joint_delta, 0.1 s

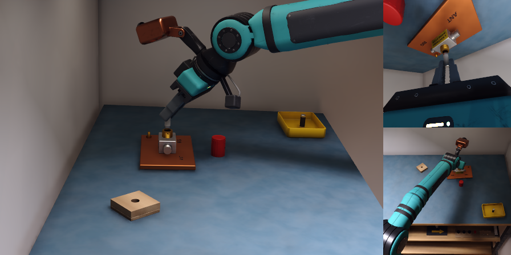R joints 31 22 84 0 35 0, 872 -485 892, 54 -32 -78, 51 86 0, 11. Camera 950 759 1278, -10 -94 -32, -100 9 4

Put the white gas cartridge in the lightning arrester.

R500501500501500499489
